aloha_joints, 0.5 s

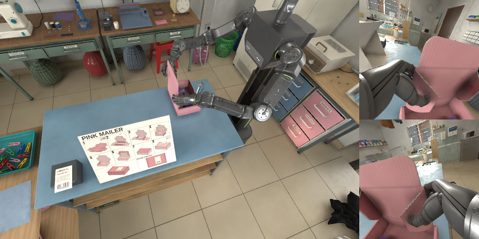R joints 38 30 -33 85 66 -45 41, 632 -93 1006, 3 82 -58, 100 -5 -1, 50, tips 11 6 104, 18 67 105, 3 69 105, -10 70 102, -23 69 93. L joints 39 31 -37 86 66 -43 46, 631 89 1006, 5 -82 -57, -100 -7 1, 49, tips 11 -8 104, 18 -69 105, 4 -69 105, -10 -69 102, -23 -69 92. Torso joints 791. Base. Camera 870 713 1777, -21 -50 -84, -95 30 6
[0.684, 0.548, -0.640, 1.501, 1.144, -0.744, 0.799, 0.60, 0.011, -0.008, 0.104, 0.018, -0.069, 0.105, 0.004, -0.069, 0.105, -0.010, -0.069, 0.102, -0.023, -0.069, 0.092, 0.666, 0.517, -0.579, 1.480, 1.160, -0.790, 0.724, 0.62, 0.011, 0.006, 0.104, 0.018, 0.067, 0.105, 0.003, 0.069, 0.105, -0.010, 0.070, 0.102, -0.023, 0.069, 0.093, 0.791, 0.000, 0.000, 0.000]

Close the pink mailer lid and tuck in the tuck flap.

[0.698, 0.532, -0.652, 1.489, 1.188, -0.757, 0.744, 0.51, 0.013, -0.007, 0.104, 0.018, -0.059, 0.105, 0.004, -0.060, 0.105, -0.010, -0.060, 0.102, -0.023, -0.059, 0.092, 0.683, 0.503, -0.591, 1.465, 1.207, -0.811, 0.670, 0.52, 0.012, 0.006, 0.104, 0.018, 0.057, 0.105, 0.003, 0.061, 0.105, -0.010, 0.061, 0.102, -0.023, 0.069, 0.091, 0.791, 0.000, 0.000, 0.000]
